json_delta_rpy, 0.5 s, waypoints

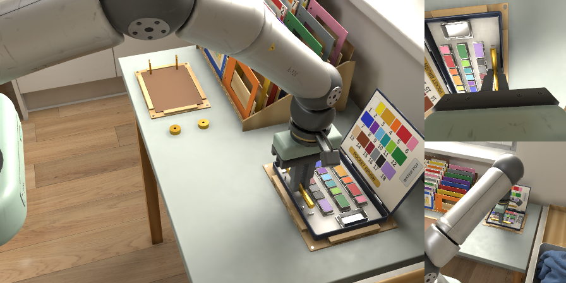R 617 -80 38, 0 0 -100, -100 -1 0, 10. Base. Camera 265 -644 726, 23 71 -67, 95 -30 0

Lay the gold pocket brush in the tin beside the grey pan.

{"arm": {"position": {"x": -0.2, "y": 0.8, "z": -8.2}, "rotation": {"roll": -0.5, "pitch": -0.2, "yaw": 0.0}, "grip": 0.08}, "base": {"forward": -0.2, "left": 0.0, "turn_left": 0.0}}
